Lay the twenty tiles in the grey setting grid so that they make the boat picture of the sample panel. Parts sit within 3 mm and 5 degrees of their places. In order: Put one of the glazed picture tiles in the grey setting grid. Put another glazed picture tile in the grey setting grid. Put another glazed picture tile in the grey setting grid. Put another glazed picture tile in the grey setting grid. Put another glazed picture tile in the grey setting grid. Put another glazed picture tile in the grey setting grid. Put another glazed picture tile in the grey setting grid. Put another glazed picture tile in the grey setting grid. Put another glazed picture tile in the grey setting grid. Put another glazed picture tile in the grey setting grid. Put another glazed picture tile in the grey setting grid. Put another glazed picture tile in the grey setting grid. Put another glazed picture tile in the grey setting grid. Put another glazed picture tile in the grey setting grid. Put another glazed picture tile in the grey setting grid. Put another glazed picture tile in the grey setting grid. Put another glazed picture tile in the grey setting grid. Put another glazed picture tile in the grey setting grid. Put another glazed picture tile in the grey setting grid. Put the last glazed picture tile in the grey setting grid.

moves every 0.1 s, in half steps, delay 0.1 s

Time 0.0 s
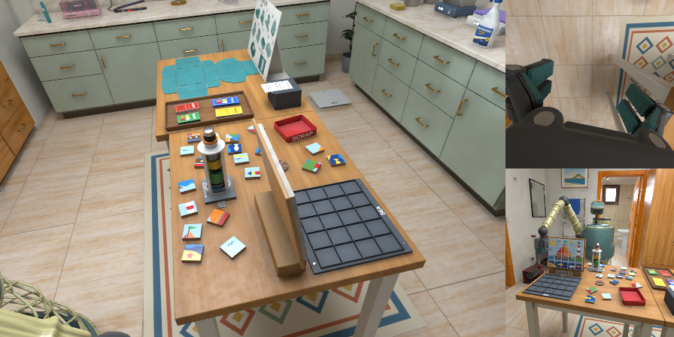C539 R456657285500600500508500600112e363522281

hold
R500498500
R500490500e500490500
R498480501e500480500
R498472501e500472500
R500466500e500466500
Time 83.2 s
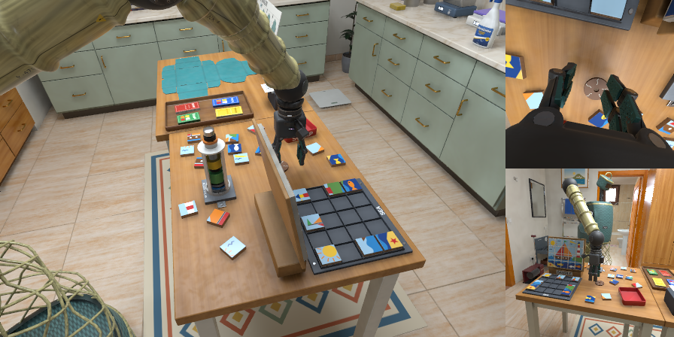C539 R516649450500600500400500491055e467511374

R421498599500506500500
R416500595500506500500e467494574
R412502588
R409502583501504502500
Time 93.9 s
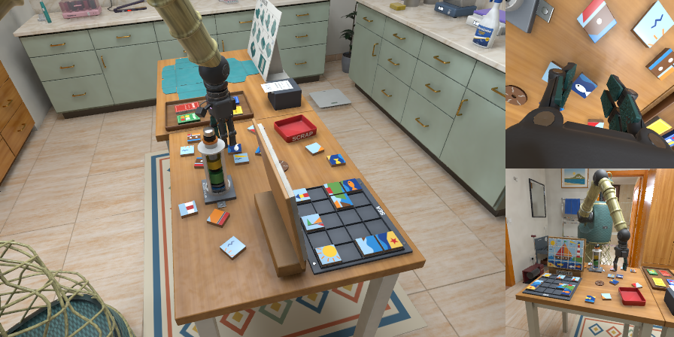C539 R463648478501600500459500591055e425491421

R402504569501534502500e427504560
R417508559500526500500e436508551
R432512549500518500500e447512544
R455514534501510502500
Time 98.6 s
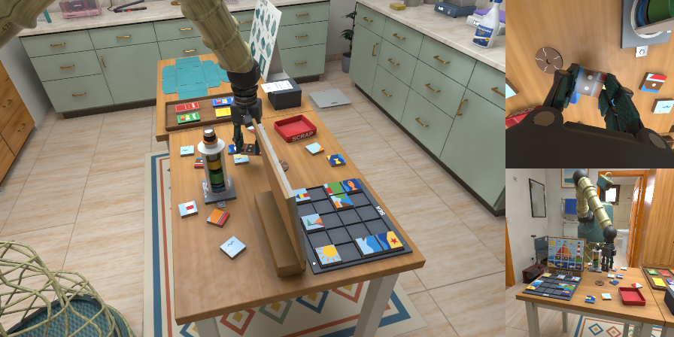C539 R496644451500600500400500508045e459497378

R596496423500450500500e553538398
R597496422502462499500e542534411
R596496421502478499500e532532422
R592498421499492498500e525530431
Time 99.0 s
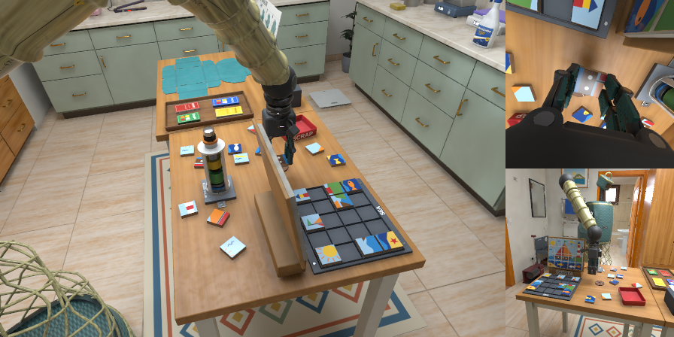C539 R517643434499600500402499479045e469505357

R589502420
R590504418
R587506414
R585508411
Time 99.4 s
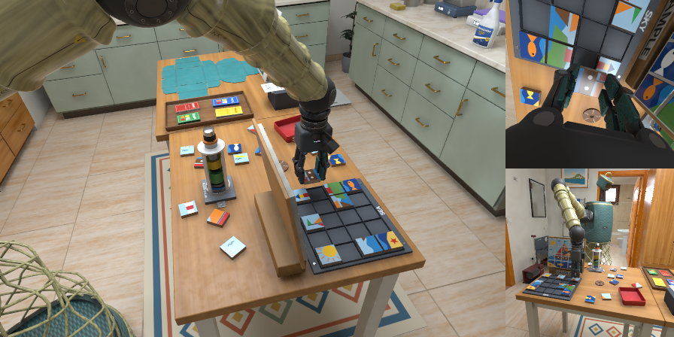C539 R539644413500600500402500479045e473512344

R579506413e516536444
R570506421
R554514433
R537522454
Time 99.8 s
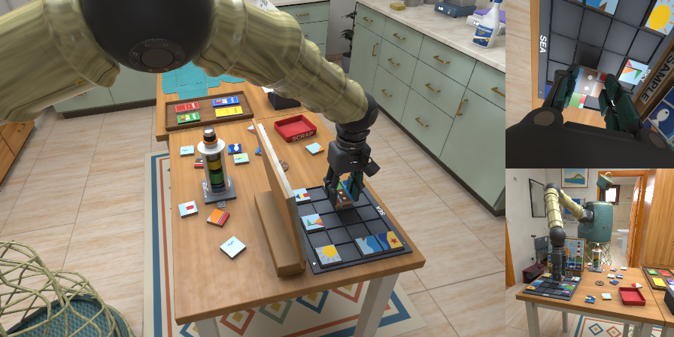C539 R552647398499600500402499479045e476520334

R520520475
R508518490
R501510497
R498504501
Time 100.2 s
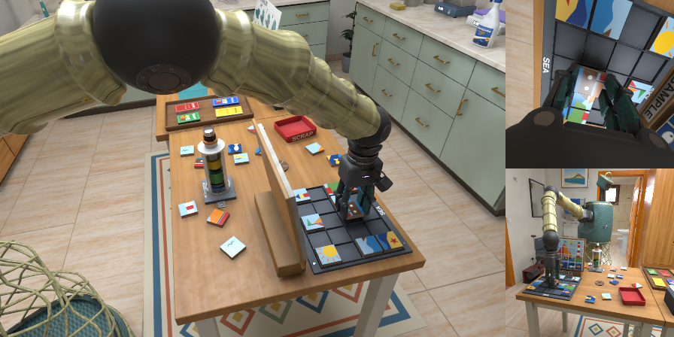C539 R555651394500600500402500479045e477524334

hold
hold
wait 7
R498496501
hold
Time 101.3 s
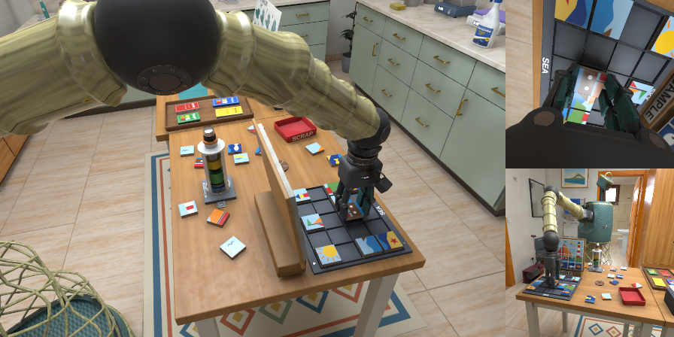C539 R555651394500600500402500479045e477524334

hold
hold
R497504502
R495508503
R497512502
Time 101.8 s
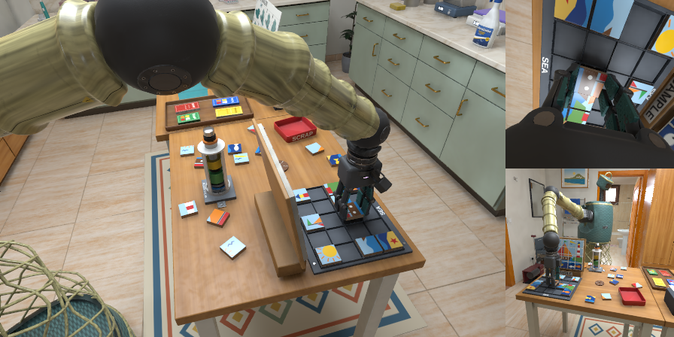C539 R555652395500600500402500479045e477524334

R498514501
R498514501
R498510501
R498504501
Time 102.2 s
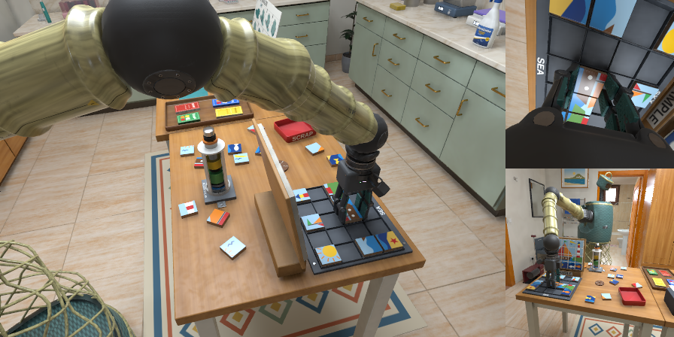C539 R555655395500600500402500479045e478526335

R498500501
hold
hold
R500498500500500500510
hold
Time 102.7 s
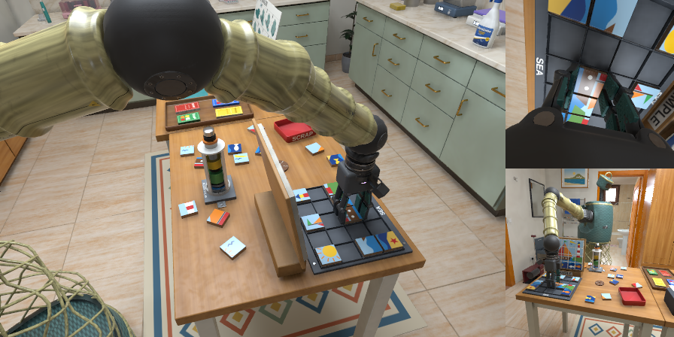C539 R555655395500600500402500479047e478526335

R498498501
hold
hold
hold
R497486502
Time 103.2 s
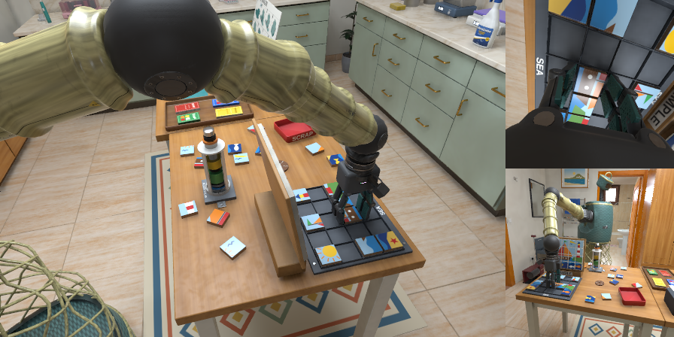C539 R555655395500600500402500479055e478526335

R493474507500502500500
R482464519500506500500
R468464535500512500500
R452476558500520500500e490468528
